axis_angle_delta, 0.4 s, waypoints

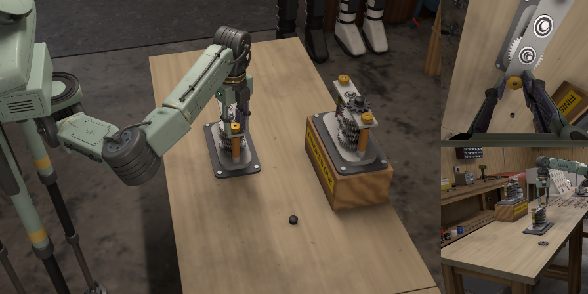R 663 -62 155, 0 0 -100, 90 43 0, 34. Base. Camera 459 -1108 1054, 11 73 -68, 98 -19 -4

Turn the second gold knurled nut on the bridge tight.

position: 0.0 0.0 0.0; rotation: 0.00 0.00 1.00 51.8
base: 0.0 0.0 0.0
